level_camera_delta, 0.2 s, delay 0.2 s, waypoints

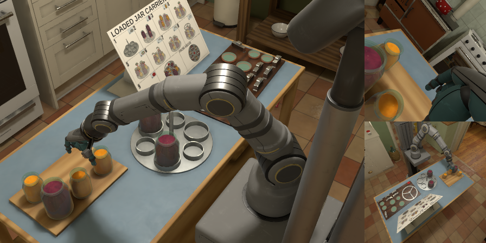R -276 880 789, 0 100 1, -87 0 50, 50, tips 13 -4 105, 12 82 106, 5 36 62. Base. Camera 1816, 0 69 73, 100 0 0

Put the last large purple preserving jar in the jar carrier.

R440502418499500500501t500500500i500500500m500500500 B500501500
